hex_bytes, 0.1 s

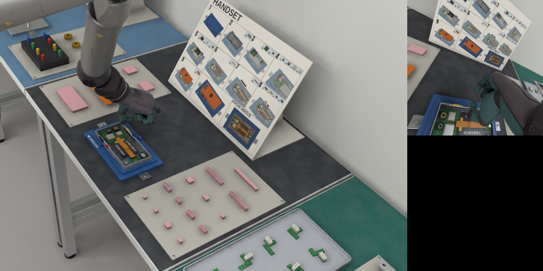R -104 910 1118, -4 99 10, 95 0 31, 13, tips 17 27 106, 17 67 108, 6 43 74, -10 40 66, -21 39 60. Base. Camera 979, 5 64 76, 100 -7 0

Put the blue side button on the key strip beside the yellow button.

80280180D81682A71FDDA800800800800800800800800800800800800800800800800800800
